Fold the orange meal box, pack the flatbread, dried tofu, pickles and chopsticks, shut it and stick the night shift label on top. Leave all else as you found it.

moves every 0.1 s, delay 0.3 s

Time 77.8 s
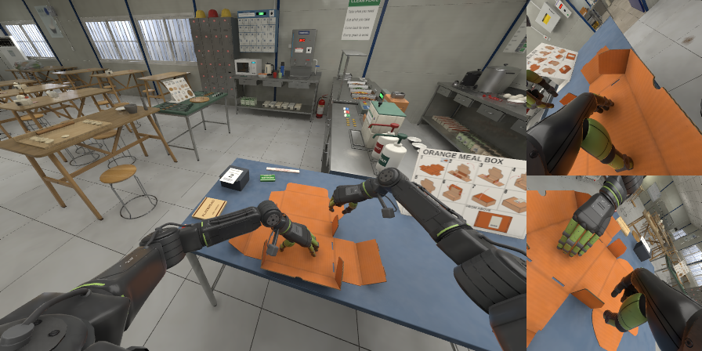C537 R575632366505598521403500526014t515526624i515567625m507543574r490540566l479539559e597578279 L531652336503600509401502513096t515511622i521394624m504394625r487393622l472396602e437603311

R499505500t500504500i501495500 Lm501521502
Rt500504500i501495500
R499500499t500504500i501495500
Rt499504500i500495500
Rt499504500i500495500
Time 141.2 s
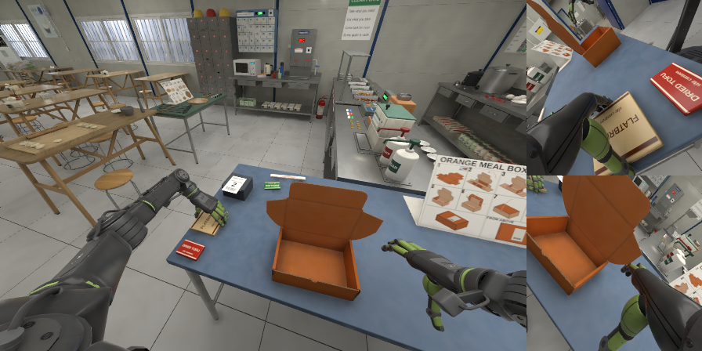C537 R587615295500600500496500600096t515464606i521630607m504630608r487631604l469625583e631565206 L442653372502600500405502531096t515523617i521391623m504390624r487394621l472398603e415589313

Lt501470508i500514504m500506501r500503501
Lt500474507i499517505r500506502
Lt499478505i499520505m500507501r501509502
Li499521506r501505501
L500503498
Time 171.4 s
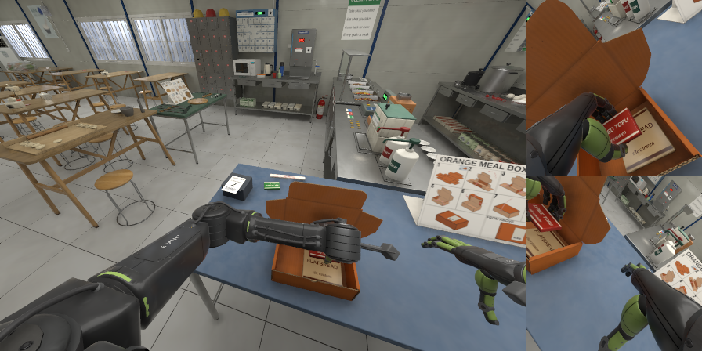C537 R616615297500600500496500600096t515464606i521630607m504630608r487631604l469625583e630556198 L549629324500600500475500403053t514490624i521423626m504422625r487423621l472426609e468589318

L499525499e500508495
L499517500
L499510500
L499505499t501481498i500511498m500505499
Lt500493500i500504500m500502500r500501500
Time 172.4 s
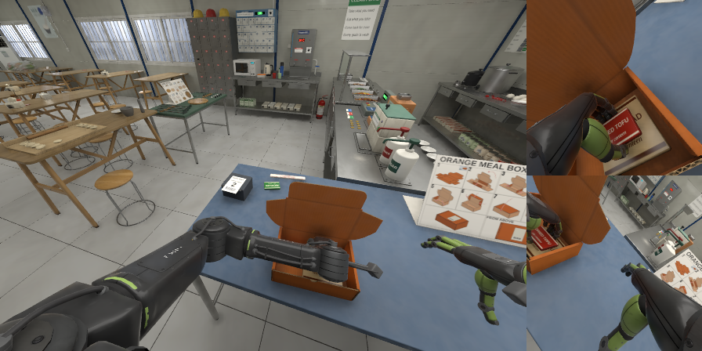C537 R616615297500600500496500600096t515464606i521630607m504630608r487631604l469625583e630556198 L549648324500600501475501403056t515492624i521422626m504422625r487422622l472426609e467597314

Lt501500500m501490500
Lt500497500i500500499
Li500503500l500501500
Lm500500499
Lm500501500l500501501
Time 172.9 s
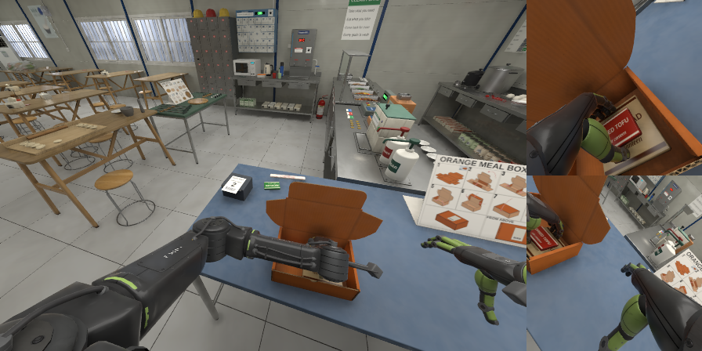C537 R616615297500600500496500600096t515464606i521630607m504630608r487631604l469625583e630557198 L549648324500600500475501403074t515497624i521408626m504408625r487412622l472409608e467597314

Lm500503500l500501501
Lm500504501
Ll500499500
L498499499t500496500i500501500m500501500
Lt501500500i500500499m499502500
hold
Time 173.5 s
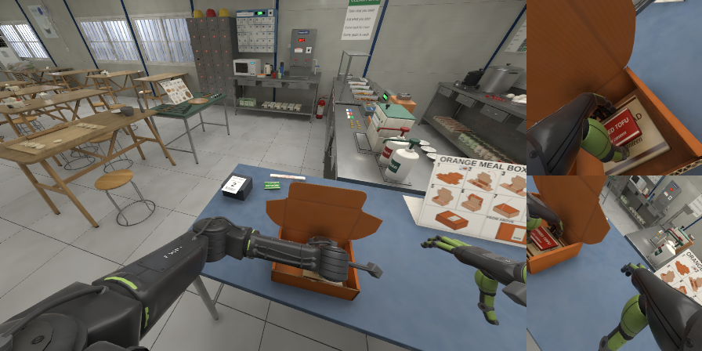C537 R616615297500600500496500600096t515464606i521630607m504630608r487631604l469625583e630556198 L549648324500600500475501403069t515495624i521412626m505410625r487411622l472411609e467597314

Lt500502500i500499500
Lt500501500
hold
L498493500
L498481500
L499471500
L499467499
L499466499e505484508
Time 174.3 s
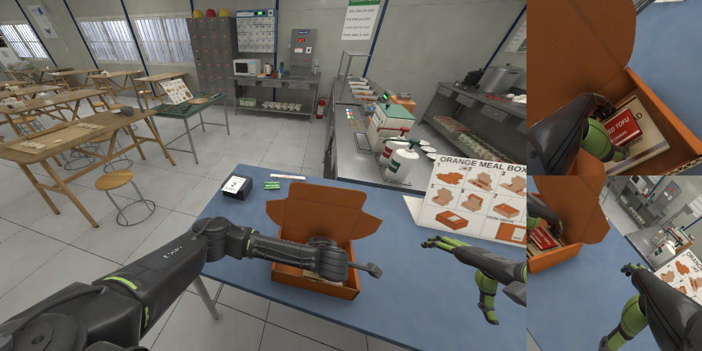C537 R616615297500600500496500600096t515464606i521630607m504630608r487631604l469625583e630556198 L548647324500600500475500403068t515495624i521411625m504412625r487411622l473410609e466597314

L499466499e505483508
R493498499 L483473501500501500500t500508500i500493500m500492500r500492500l500493497e489488508
R484498499 L456486503500503500500e459496510
R476499499500499499500 L436494505500504500500e437499509
R473498499 L430497505499504500500e430498503
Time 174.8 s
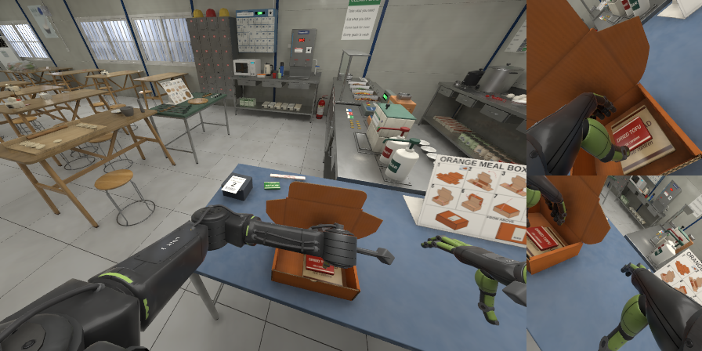C537 R616615297500600500496500600096t515464606i521630607m504630608r487631604l469625583e630556198 L548630324501600501475501403068t515495624i521411625m504412625r487411622l473410609e468590318

R474498498500500500500 L430497505499504500500l499497499e426492497
R476499498 L432498505500504500500
R477500498 L433497505500504501500
R477499498 L433497505500505501500
R476499498 L432497505500505500500e424472463
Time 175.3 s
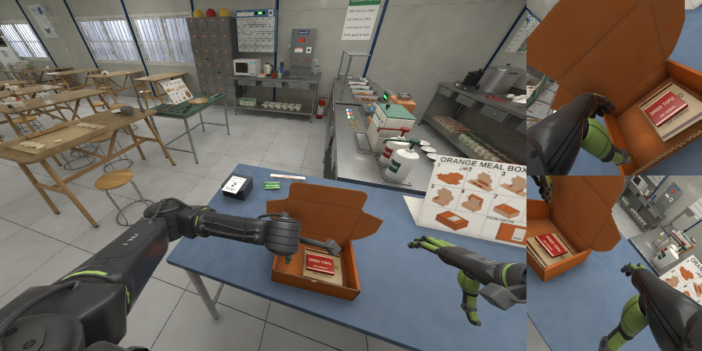C537 R605615296500600500495500600096t515464606i521630607m504630608r487631604l469625583e630558200 L518626327501600500469500405084t515503624i521404625m504404625r487404622l473405607e436587321

R475499498 L431497505500504500500e428465454
R475499498 L431497505499504500500
R476499499 L432497505499504500500
R482499499 L447497504500503500500
R491499499 L475498502
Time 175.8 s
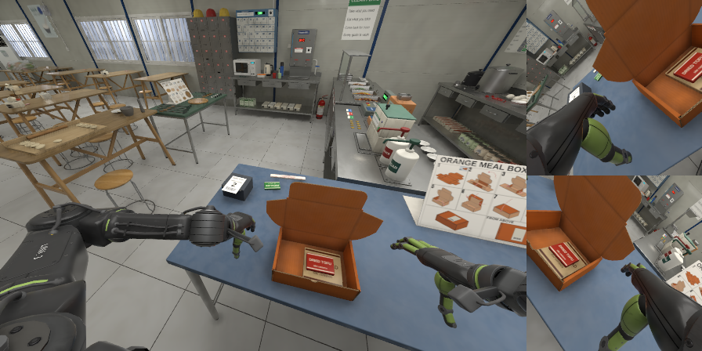C537 R593615296500600500495500600096t515464606i521630607m504630608r487631604l469625583e631563204 L481625330501600501461501408084t515503624i521404625m504404625r487404622l472403606e394575304

hold
L501499500
hold
hold
hold
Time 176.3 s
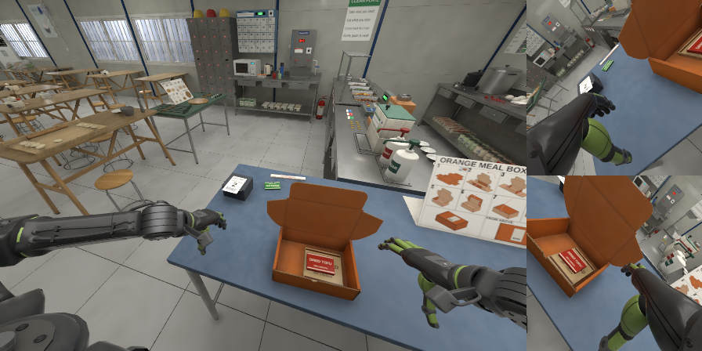C537 R586615296500600500495500600096t515464606i521630607m504630608r487631604l469625583e631568209 L460624332501600500457501410084t515503624i521404625m504404625r487404622l472403606e378562285

R499499498
hold
hold
hold
B501503495
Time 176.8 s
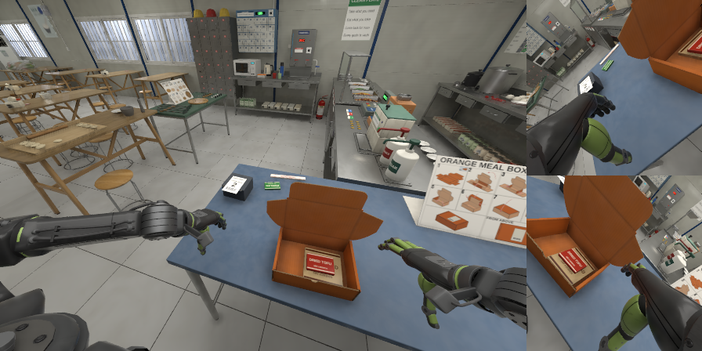C537 R585615296500600500495500600096t515464606i521630607m504630608r487631604l469625583e631568209 L460624332501600500457500410084t515503624i521404625m504404625r487404622l472403606e378562285

B506512482
B512524465
B517534450
B520540442
B520541441
B518536447
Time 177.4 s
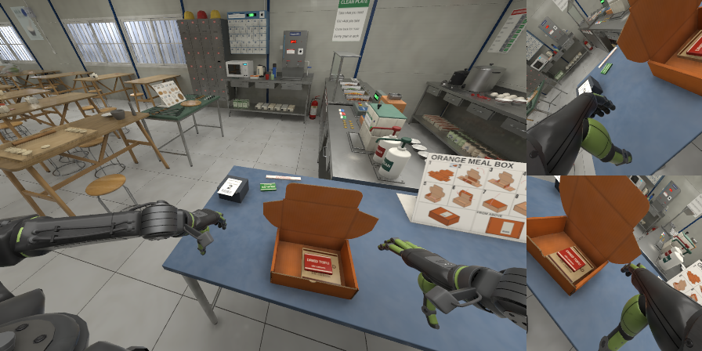C537 R585616296500600500495500600096t515464606i521630607m504630608r487631604l469625583e629568211 L459623333500600501457501410084t515503624i521404625m504404625r487404622l472403606e376562287

B513527460
B507514478
hold
hold
hold
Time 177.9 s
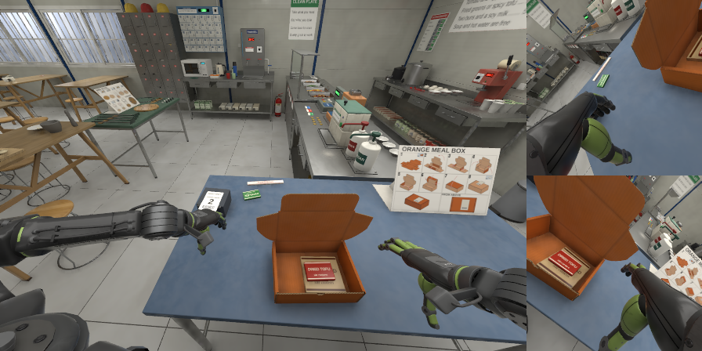C537 R586615295501600500495500600096t515464606i521630607m504630608r487631604l469625583e633567207 L461624332501600500457500410084t515503624i521404625m504404625r487404622l472403606e380562284

hold
hold
hold
hold
hold
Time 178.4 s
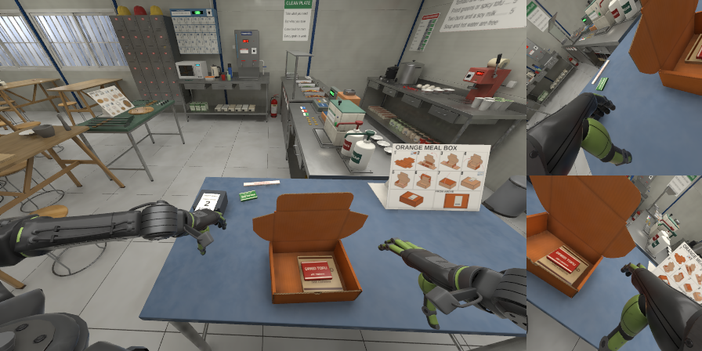C537 R585615296500600500495500600096t515464606i521630607m504630608r487631604l469625583e631568209 L460623332500600500457501410084t515503624i521404625m504404625r487404622l472403606e377562286

hold
L508499524500494500500
L515499550500489500500
L519499561500487500500
L519499561500487500500
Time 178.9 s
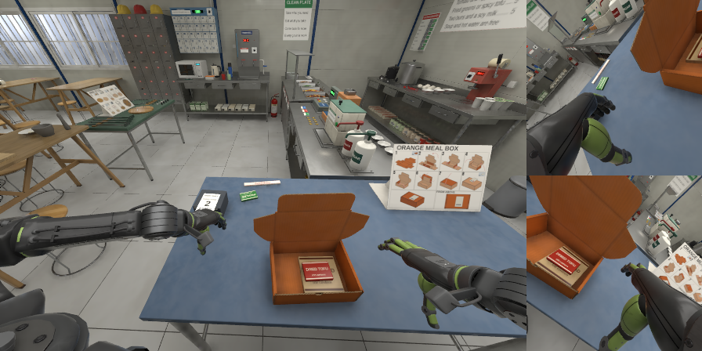C537 R585615296500600500495500600096t515464606i521630607m504630608r487631604l469625583e631568209 L460624332501600500457500410084t515503624i521404625m504404625r487404622l472403606e378562285

L518498559500487500500e538513538
L518497558501486500500
L518497558501486500500
L518498559501487501500
L518498560501487501500
